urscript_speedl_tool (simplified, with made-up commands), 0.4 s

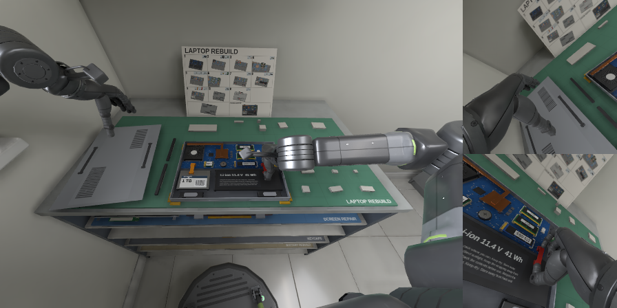R 126 435 323, -1 100 0, 2 0 100, 25, tips 16 19 107, 17 73 108, 6 45 64, -10 42 58, -22 41 52. L -323 287 387, 0 100 0, -6 0 -100, 96, tips 15 12 123, 21 -106 124, 4 -106 125, -13 -107 122, -28 -104 102. Base. Head -11 41. Camera 459, 2 74 67, 100 -2 0

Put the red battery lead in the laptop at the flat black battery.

right: speedl(in_tool([-0.001, 0.000, -0.007, 0.00, 0.00, 0.00]), a=5)
right: rq_move(183)
right: set_thumb([-0.001, -0.012, 0.003])
right: set_index([-0.002, 0.018, 0.002])
right: set_middle([0.000, 0.000, 0.000])
right: set_ring([0.000, 0.000, 0.000])
right: set_little([0.000, 0.000, 0.000])
left: speedl(in_tool([0.000, 0.000, 0.000, 0.00, 0.00, 0.00]), a=5)
left: rq_move(0)
left: set_thumb([0.000, 0.000, 0.000])
left: set_index([0.000, 0.000, 0.000])
left: set_middle([0.000, 0.000, 0.000])
left: set_ring([0.000, 0.000, 0.000])
left: set_little([0.000, 0.000, 0.000])
set_base([0.000, 0.000, 0.000])
set_head([0.00, 0.00])
